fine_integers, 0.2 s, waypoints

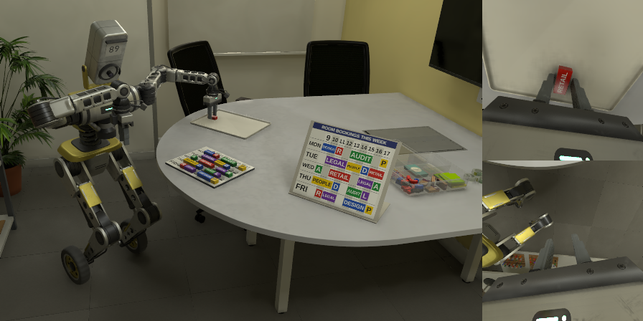R 329 -98 172, 0 0 -100, 97 -25 0, 35. L 80 643 21, 0 0 -100, 16 -99 0, 33. Base. Camera 1747 -1022 896, -59 68 -44, 74 67 4
32918,-9767,17235,-24788,-19298,-50,3520,8034,64327,2094,31285,2590,10,3304,0,0,0

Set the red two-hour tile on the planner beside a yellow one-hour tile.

32963,-9704,17244,-24858,-19187,6,3520,7998,64367,2027,31314,2464,39,3304,1,-2,4
